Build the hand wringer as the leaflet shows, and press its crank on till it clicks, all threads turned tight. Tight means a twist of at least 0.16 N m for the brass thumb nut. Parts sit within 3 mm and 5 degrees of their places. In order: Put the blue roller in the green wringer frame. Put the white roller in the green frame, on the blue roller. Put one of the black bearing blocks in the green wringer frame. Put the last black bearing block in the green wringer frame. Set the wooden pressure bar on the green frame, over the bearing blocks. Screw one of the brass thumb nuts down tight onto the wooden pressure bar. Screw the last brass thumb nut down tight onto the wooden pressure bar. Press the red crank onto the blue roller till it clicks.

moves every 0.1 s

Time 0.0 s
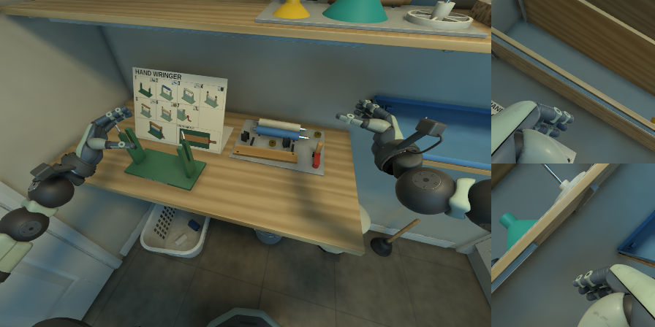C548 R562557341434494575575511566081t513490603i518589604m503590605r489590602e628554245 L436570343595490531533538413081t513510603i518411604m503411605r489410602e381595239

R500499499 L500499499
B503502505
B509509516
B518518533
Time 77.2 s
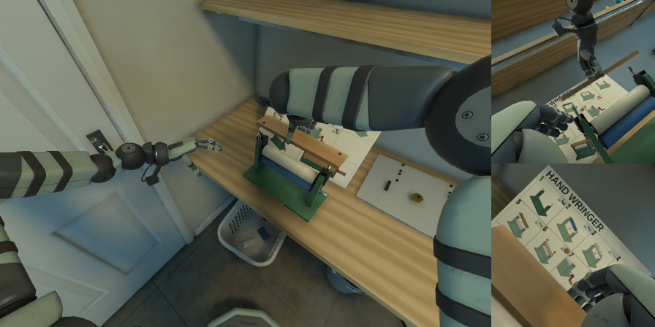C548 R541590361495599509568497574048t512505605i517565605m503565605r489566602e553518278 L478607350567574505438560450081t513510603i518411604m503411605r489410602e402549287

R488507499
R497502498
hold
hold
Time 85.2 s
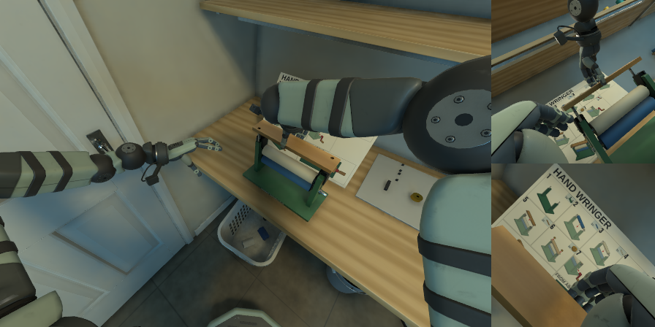C548 R539595361496599510567496574048t512505604i517565605m504565606r490566602e551521281 L478606350567574505438560450081t513510603i518411604m503411605r489410602e402549287

hold
hold
hold
R501500499
R501495500499500501500
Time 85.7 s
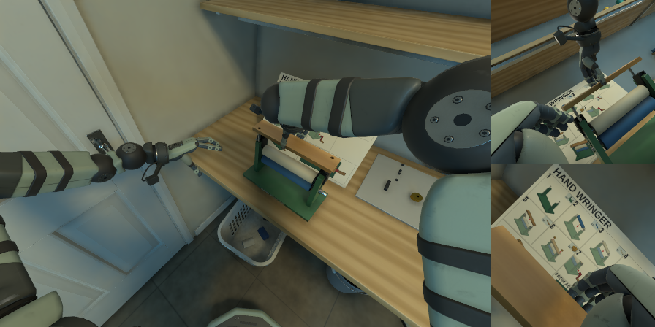C548 R539595362495599510567496574048t512505604i517565605m504565606r490566602e551521281 L478607350567574505438560450081t513510603i518411604m503411605r489410602e402549287

R501494500
R501495498500500501500
R501498497
R501501497
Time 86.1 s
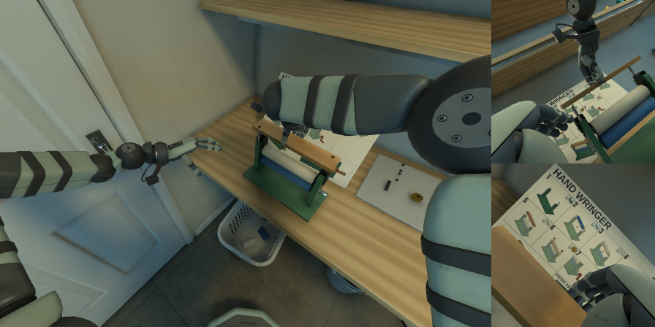C548 R539594361494599509567497574048t512505604i517565605m504565606r490566602e551521280 L478606350567574505438560450081t513510603i518411604m503411605r489410602e402549287

R501504499
R501505499
R501505499
R501507498
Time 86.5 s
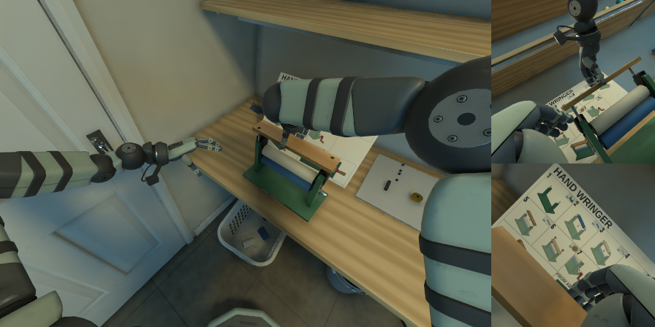C548 R539595362494599510567497574048t512505604i517565605m504565606r490566602e551521281 L478606350567574505438560450081t513510603i518411604m503411605r489410602e402549287

hold
R501507499
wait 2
R501503499
R501500498
